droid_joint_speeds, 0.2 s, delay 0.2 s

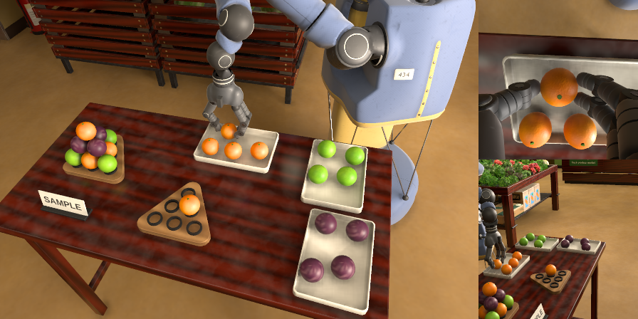R joints 37 136 -38 127 -74 32 38, 292 -702 47, 1 0 -100, 43 90 0, 46, tips 0 -35 176, 15 34 178, -15 33 178. Torso joints 337. Base. Camera 1162 -739 833, -68 5 -73, 13 99 -6

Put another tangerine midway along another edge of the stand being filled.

[-0.27, 0.10, 0.28, -0.30, -0.07, 0.26, -0.16, 0.79, 0.000, 0.000, 0.000, 0.000, 0.000, 0.000, 0.000, 0.000, 0.000, -0.002, 0.000, 0.000, 0.00]
